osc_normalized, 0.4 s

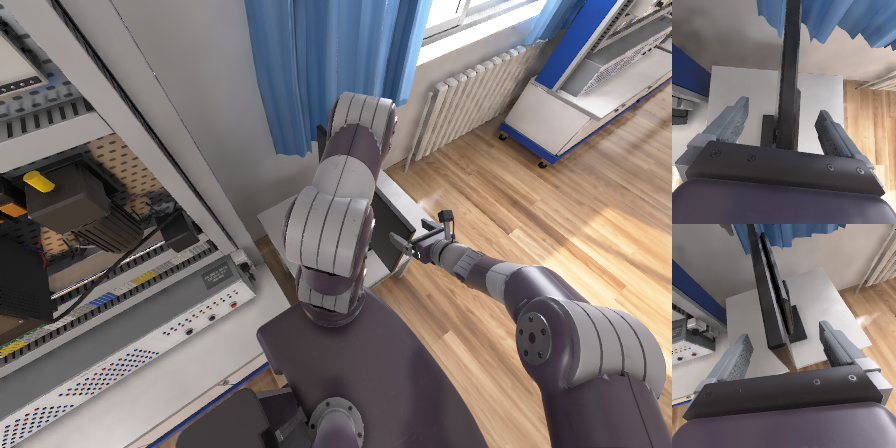R 350 238 377, 13 80 -59, 99 -16 0, 94. L 353 550 389, 6 58 -81, 99 -11 -1, 94. Camera -19 60 1017, 29 42 -86, 83 -56 0

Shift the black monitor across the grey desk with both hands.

[-0.072, -0.419, 0.307, 0.001, 0.000, 0.008, -1.00, -0.037, -0.305, 0.422, 0.000, 0.002, 0.008, -1.00]
